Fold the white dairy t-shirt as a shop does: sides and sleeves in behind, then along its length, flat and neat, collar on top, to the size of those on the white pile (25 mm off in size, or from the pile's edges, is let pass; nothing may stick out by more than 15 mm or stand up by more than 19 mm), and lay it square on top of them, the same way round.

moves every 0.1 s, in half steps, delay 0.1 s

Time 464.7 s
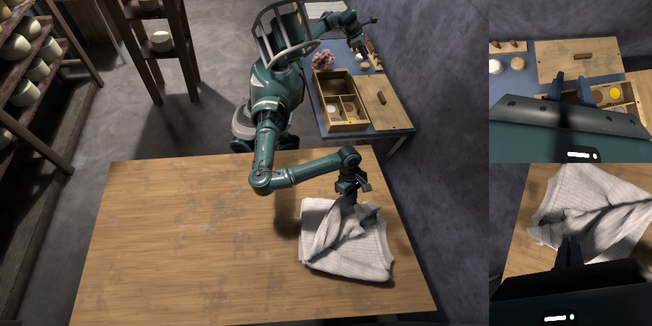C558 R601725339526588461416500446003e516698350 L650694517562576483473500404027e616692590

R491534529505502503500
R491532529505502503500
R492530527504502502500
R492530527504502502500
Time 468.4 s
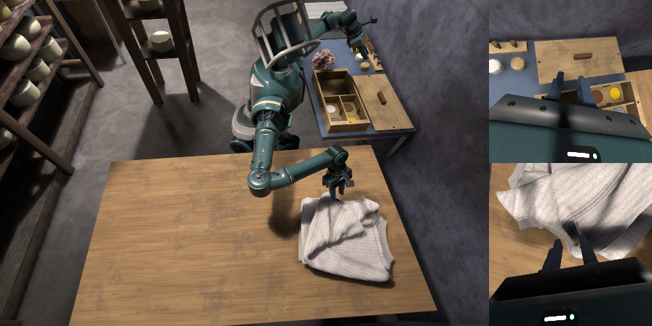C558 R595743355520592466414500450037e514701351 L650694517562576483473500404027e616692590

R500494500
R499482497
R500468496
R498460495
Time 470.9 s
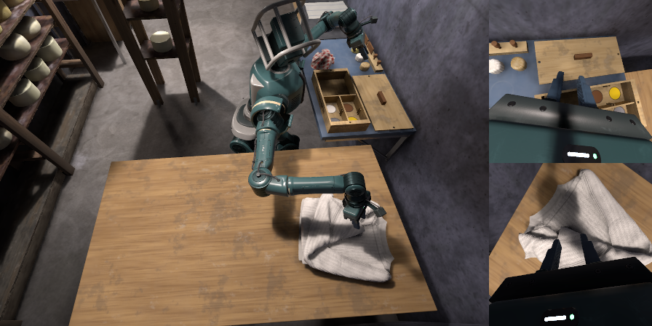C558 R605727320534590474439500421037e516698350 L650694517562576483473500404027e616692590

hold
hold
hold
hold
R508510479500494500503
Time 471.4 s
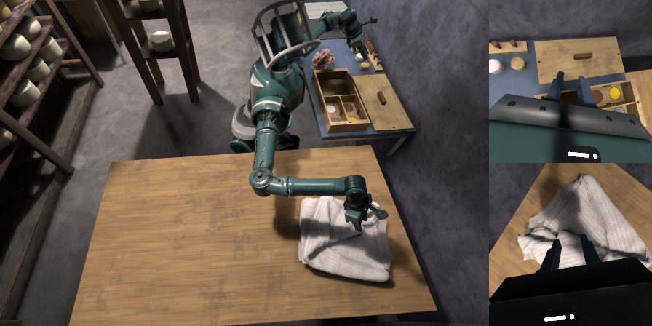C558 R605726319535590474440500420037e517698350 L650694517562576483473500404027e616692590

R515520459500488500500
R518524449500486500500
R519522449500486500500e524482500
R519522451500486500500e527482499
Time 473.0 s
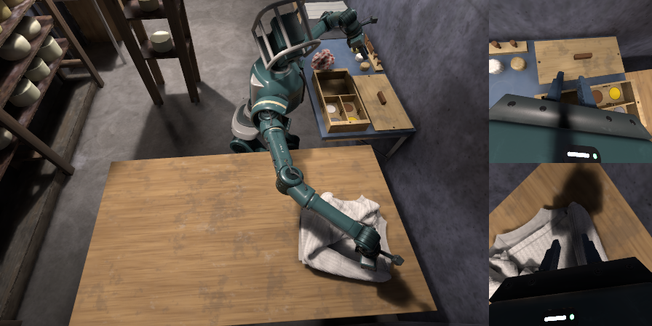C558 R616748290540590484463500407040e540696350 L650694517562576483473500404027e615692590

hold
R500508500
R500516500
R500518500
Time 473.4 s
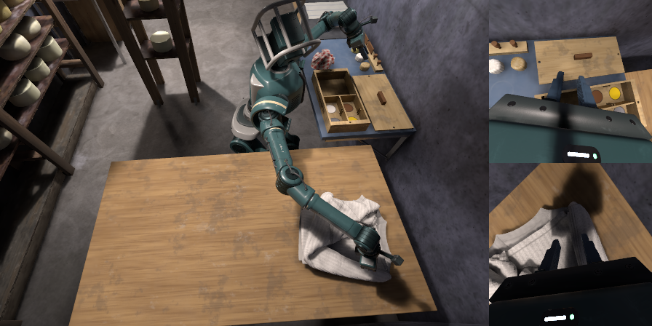C558 R616749290540590484463500407040e540696350 L650694517562576483473500404027e615692590

R500518500
R500514500
R500510500
R500508500
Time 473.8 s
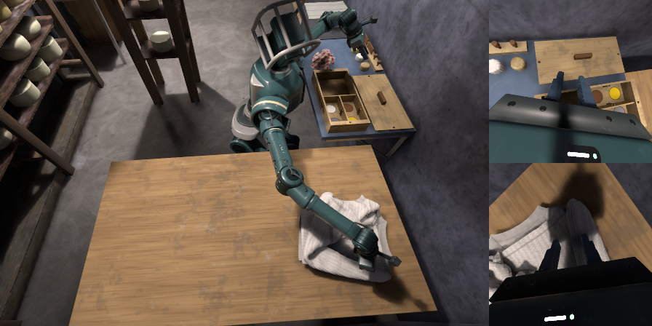C558 R616752290540590484463500407040e540697350 L650694517562576483473500404027e615692590

R500510500
R500510500
R500508500
hold
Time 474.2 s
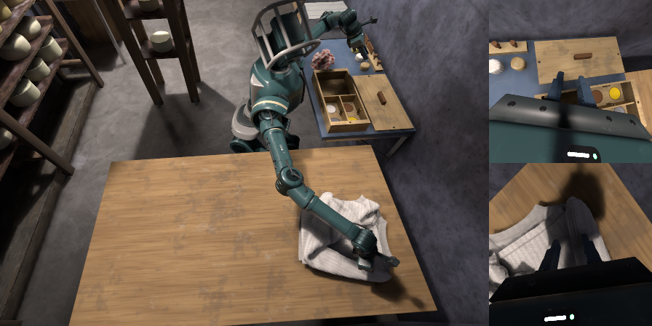C558 R616754290540590484463500407040e540698350 L650694517562576483473500404027e615692590

hold
hold
R498502499500500500495
R498502499500500500490
hold
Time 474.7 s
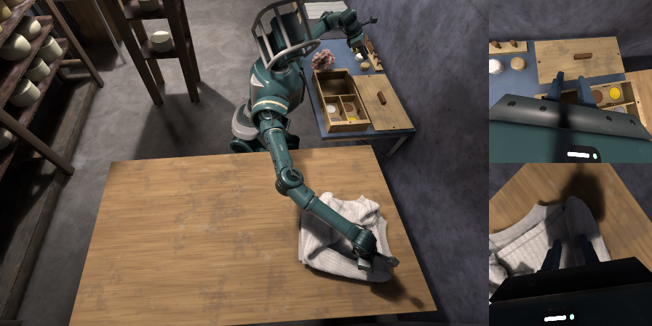C558 R615754289540590484463500407031e540698350 L650694517562576483473500404027e615692590

R501500498500500500495
hold
hold
R498502499
R498502499501498498496
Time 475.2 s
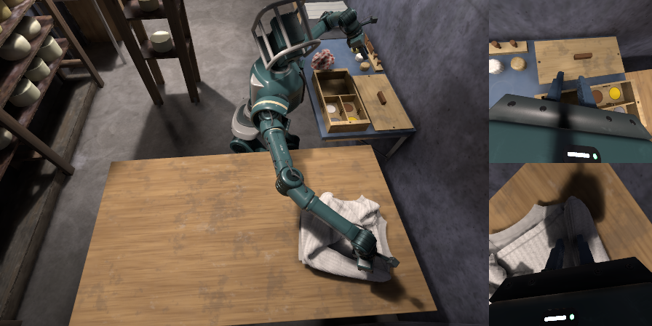C558 R615754289540590483463500407026e540698350 L650694517562576483473500404027e615692590

hold
R501500498500500500500
hold
hold
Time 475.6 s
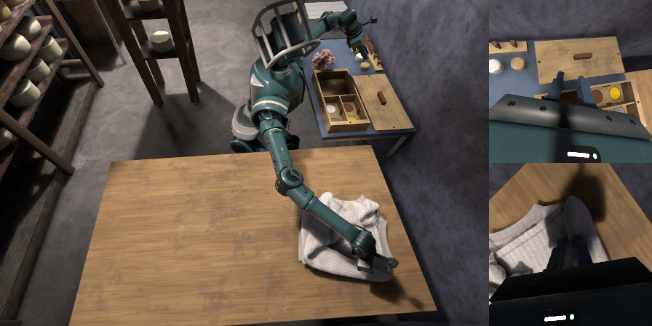C558 R615754289541590484463500407022e540698350 L650694517562576483473500404027e615692590

R500500500500500500496
hold
R500500500500500500495
hold
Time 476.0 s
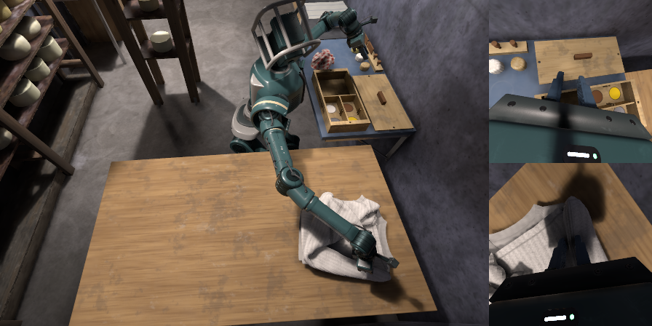C558 R615754289541590484463500407018e540698350 L650694517562576483473500404027e615692590

R499502497500500500494
R499502497500500500494
R499500497500500500495
hold
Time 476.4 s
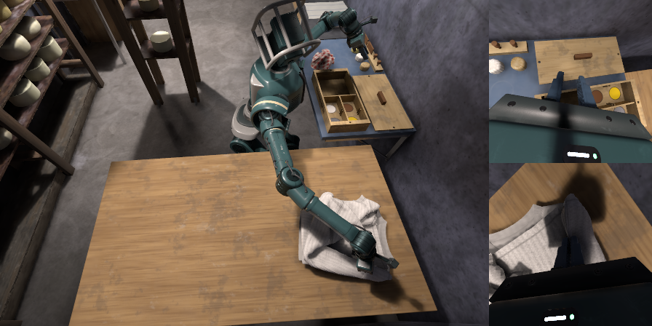C558 R615754288541590484463500407004e540699350 L650694517562576483473500404027e615692590

hold
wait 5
R499494502
R499486502
R500484504
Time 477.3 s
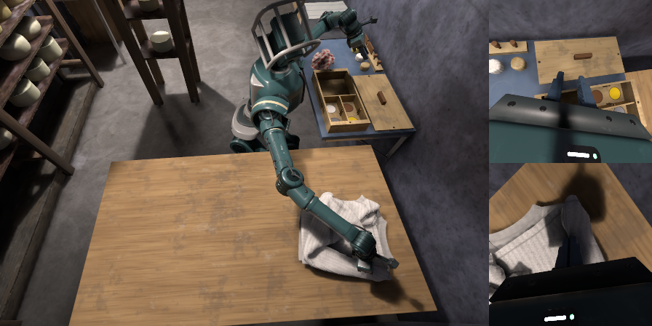C558 R615754288540590484463500407002e540698350 L650694517562576483473500404027e615692590

R500482504
R498482504
R498484504
R501488507
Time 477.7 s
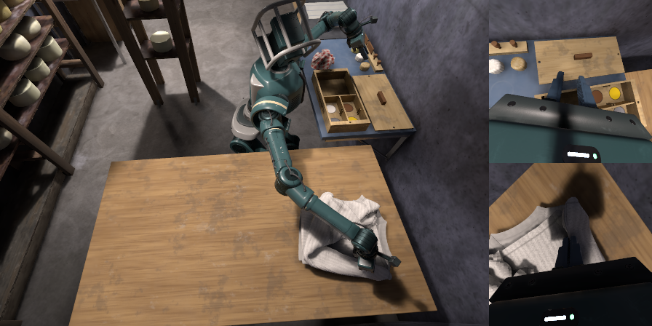C558 R615750289540590484463500407002e539697350 L650694517562576483473500404027e615692590

R503490512
R502492514
R502492514
R502492514
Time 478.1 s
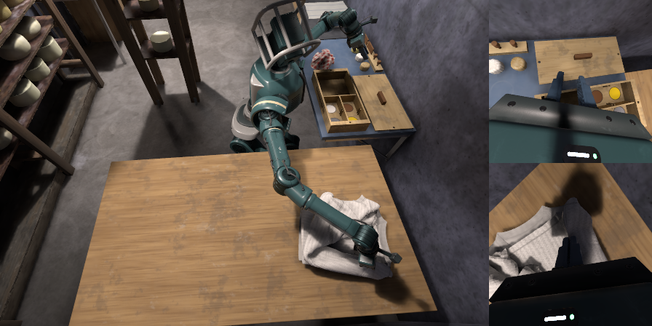C558 R615748291541590484463500407002e537696350 L650694517562576483473500404027e615692590

R501494512
R501496507
hold
hold
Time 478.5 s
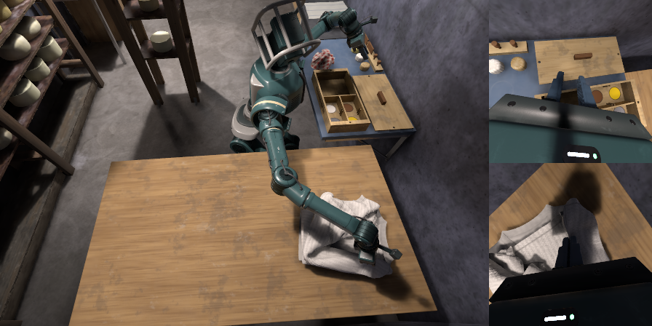C558 R615746294541590484463500407002e535696350 L650694517562576483473500404027e615692590

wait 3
R502500505
R503502512
R502502514
R503502512
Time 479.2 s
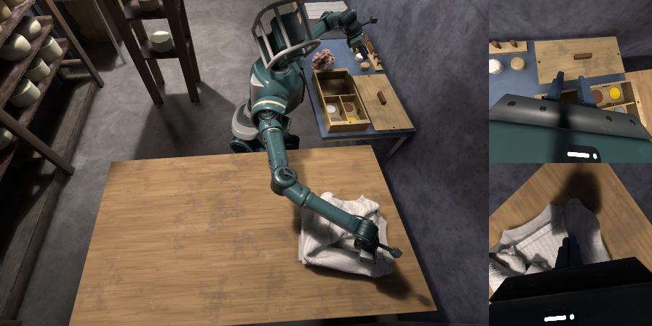C558 R616746295541590484463500407002e534696350 L650694517562576483473500404027e615692590

R503502512
R502504514
R501508512
R504510511
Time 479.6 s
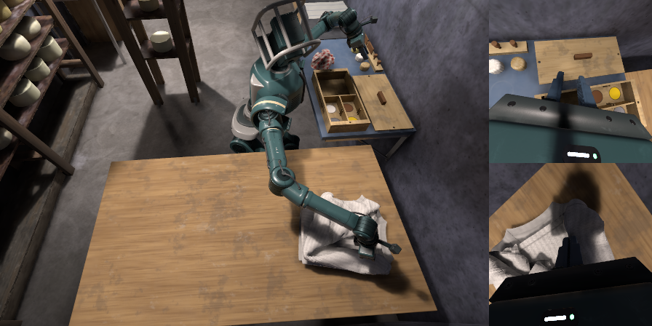C558 R616747298541590484463500407002e533696350 L650694517562576483473500404027e615692590

R503512512
R501514512
R501512507
R500510504
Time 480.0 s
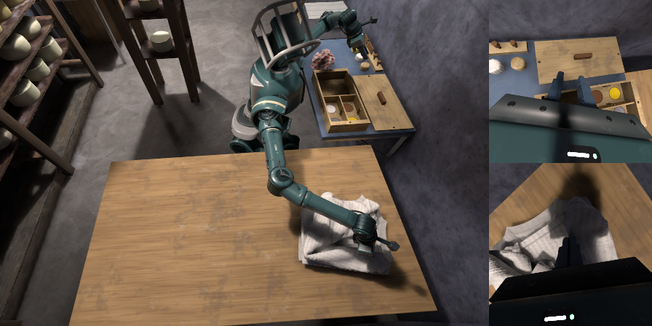C558 R617749301541590484463500407002e532697350 L650694517562576483473500404027e615692590

R500510504
R500510504
R501510503
R501510503
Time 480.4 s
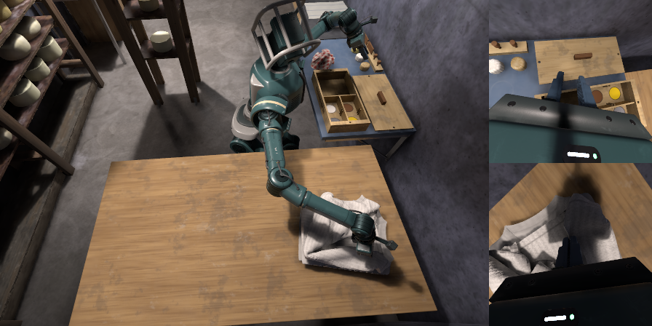C558 R617752302541590484463500407002e531698349 L650694517562576483473500404027e615692590

R501506503
hold
hold
hold
R499504502e500496500
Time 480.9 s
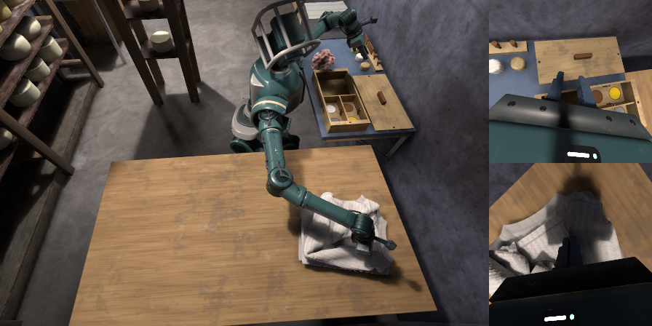C558 R617753302541590484463500407002e531698349 L650694517562576483473500404027e615692590

R500508504500500500510e500494500
R504504506500500500508
R503502508500500500516
R503500508
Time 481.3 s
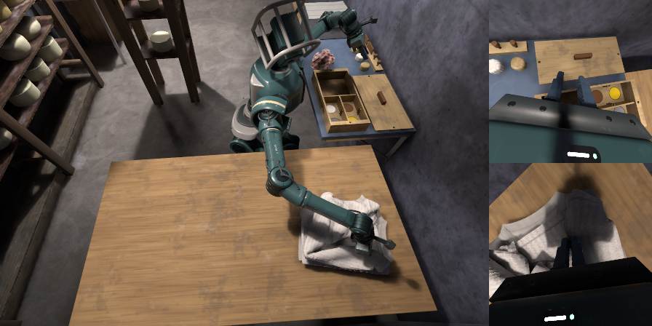C558 R617754303540590484463500407010e531697350 L650694517562576483473500404027e615692590

R503500508500500500514
R503500508
R504500506
hold
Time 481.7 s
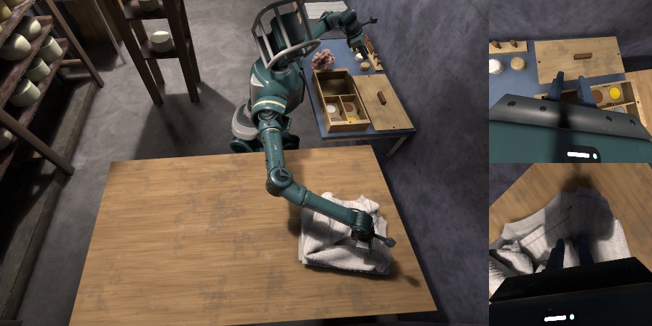C558 R618754305540590484463500407024e531697350 L650694517562576483473500404027e615692590

R501498503
R499488502
R500476500
R500470500
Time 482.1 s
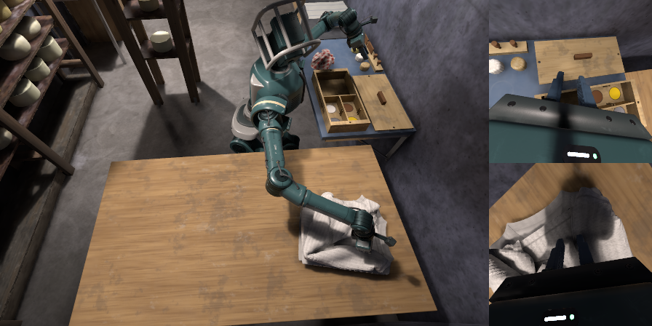C558 R618753305541590484463500407024e531697350 L650694517562576483473500404027e615692590

R498472499500502500509
R494474493500510500500
R491474487500520500513
R490474484500524500500
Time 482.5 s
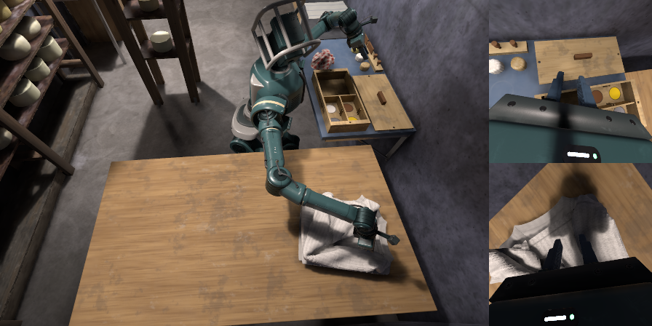C558 R618747305540590482460500408033e530696350 L650694517562576483473500404027e615692590

R490474484500524500509
R490474484500524500500
R490474484500524500505
R488474483500524500500
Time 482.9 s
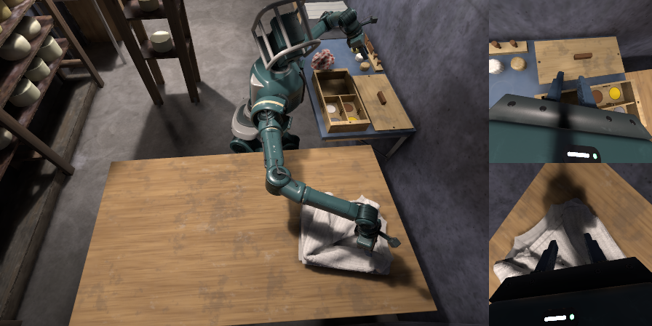C558 R615741301536590475444500417050e530695350 L650694517562576483473500404027e615692590

R490476484500522500500
R494486490500514500500
hold
hold
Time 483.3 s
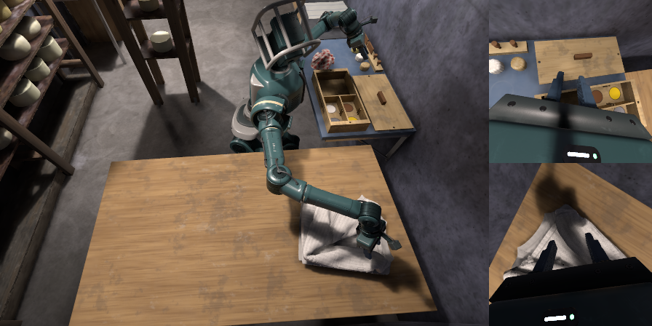C558 R613736298532590470432500426055e530693350 L650694517562576483473500404027e615692590

hold
R500500500
R503500493498508499489
R508500477496522498500
R514500467495534497500
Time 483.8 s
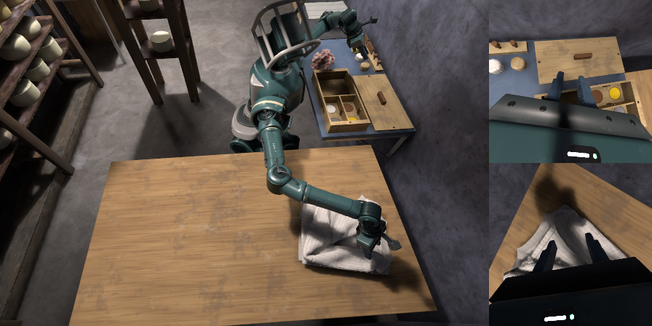C558 R614736297532590469430500428055e531693350 L650694517562576483473500404027e615692590

R516498466493536497500
R514498465494536495500
R514498465494536495500e547482509
R514498465493538497500e554482512
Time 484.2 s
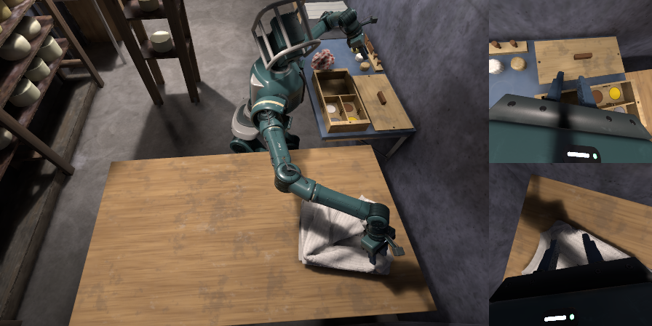C558 R616736290524587458414499449044e539691351 L650694517562576483473500404027e615692590

R514494465494538495500e558492512
R512502470495534496500
R508510479495528497500
R502514486494524499500
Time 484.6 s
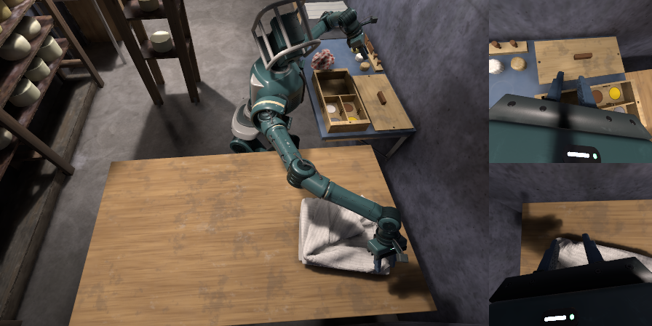C558 R619736282514585449403500474044e551689354 L650694517562576483473500404027e616692590

R501514489494524499500
R501516489496524500500
R503516488496524500500
R502516490496518500500
